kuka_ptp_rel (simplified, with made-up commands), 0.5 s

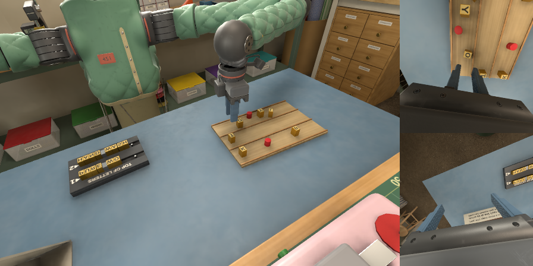R joints 113 67 -84 111 -71 112 -132, 632 -408 274, 0 0 -100, 0 100 0, 110. L joints 101 58 -92 117 98 -94 -38, 677 274 66, -1 1 -100, 99 -12 -1, 26. Torso joints 454. Camera 1119 38 442, -72 22 -66, 36 93 -8

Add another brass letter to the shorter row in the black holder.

L: PTP_REL {A1 -1.04, A2 2.87, A3 0.28, A4 -0.08, A5 -0.71, A6 0.30, A7 -4.32}
